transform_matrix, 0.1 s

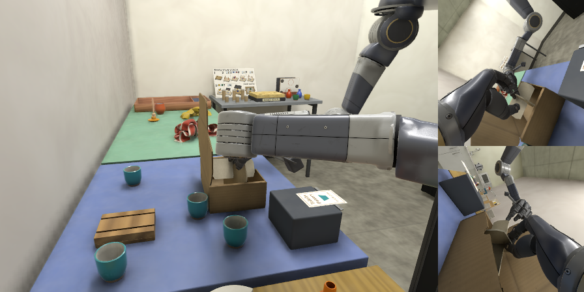R 507 43 103, 33 77 -55, -39 64 66, 0, tips 15 38 124, 23 50 125, 7 53 125, -10 43 56, -22 41 51. L 469 125 144, 28 -54 -80, 26 84 -48, 34, tips 15 -22 124, 24 -72 125, 6 -69 125, -10 -40 61, -22 -40 55. Base. Camera 398 721 374, 21 -93 -32, -98 -21 -1
right matrix: -0.860 -0.386 0.332 0.507 0.007 0.642 0.766 0.043 -0.509 0.662 -0.550 0.103; gripper: 0.000; thumb: 0.015 0.038 0.124; index: 0.023 0.050 0.125; middle: 0.007 0.053 0.125; ring: -0.010 0.043 0.056; little: -0.022 0.041 0.051
left matrix: -0.926 0.255 0.276 0.469 0.070 0.839 -0.540 0.125 -0.370 -0.481 -0.795 0.144; gripper: 0.034; thumb: 0.015 -0.022 0.124; index: 0.024 -0.072 0.125; middle: 0.006 -0.069 0.125; ring: -0.010 -0.040 0.061; little: -0.022 -0.040 0.055
base: 0.000 0.000 0.000

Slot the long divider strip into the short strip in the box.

right matrix: -0.855 -0.387 0.344 0.512 0.003 0.661 0.751 0.037 -0.518 0.643 -0.564 0.108; thumb: 0.021 0.055 0.118; index: 0.020 0.039 0.120; middle: 0.006 0.048 0.123; ring: -0.011 0.043 0.056; little: -0.021 0.041 0.051
left matrix: -0.933 0.192 0.305 0.467 0.016 0.868 -0.496 0.161 -0.360 -0.457 -0.813 0.151; gripper: 0.036; index: 0.024 -0.073 0.125; middle: 0.006 -0.071 0.125; ring: -0.010 -0.040 0.063; little: -0.022 -0.040 0.058
